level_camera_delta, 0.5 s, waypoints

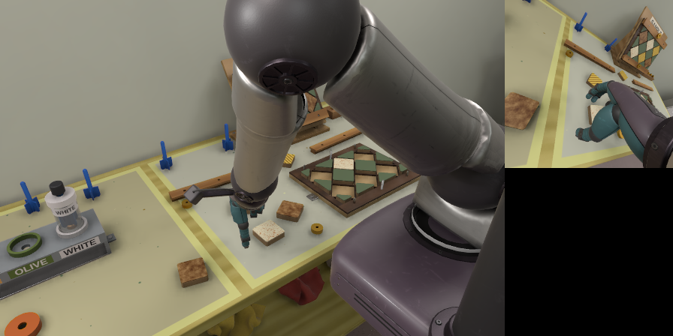R -44 543 617, 0 100 1, -17 -1 99, 66, tips 15 6 124, 24 87 125, 7 88 125, -10 40 66, -22 39 59. Base. Camera 610, -2 53 84, 100 4 0

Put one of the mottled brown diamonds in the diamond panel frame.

R397517437500483500501t500499500i500500500m500500499r500500500l501500499 B500500500
